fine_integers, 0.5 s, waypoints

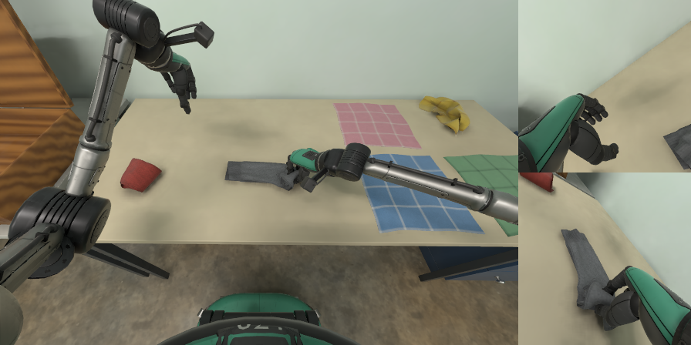R 491 -109 801, 10 8 -99, 81 58 12, 5, tips 16 34 125, 21 53 126, 8 54 125, -13 50 123, -28 49 109. L 584 182 1005, 0 1 -100, -100 -6 0, 51, tips 15 -14 124, 21 -79 125, 4 -80 125, -12 -80 121, -27 -82 109. Base. Head 0 45. Camera 135 0 1285, 61 0 -79, 0 -100 0
49055,-10859,80068,14141,27419,1734,514,1625,3351,12475,2101,5341,12636,819,5390,12537,-1314,4953,12250,-2772,4881,10931,58408,18172,100533,-22883,21503,103,5065,1539,-1393,12430,2102,-7927,12514,394,-7988,12533,-1247,-7980,12144,-2729,-8178,10936,0,0,0,13,7862

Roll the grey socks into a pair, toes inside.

49025,-11819,81972,13999,28351,-537,0,2159,7979,9778,1871,2554,11149,528,4048,11819,-1288,4736,12131,-2756,4860,10929,58394,18200,100452,-22867,21499,64,5134,1522,-1352,12438,2110,-7976,12543,400,-8064,12486,-1252,-7984,12140,-2722,-8197,10933,-2,-16,1,82,7850
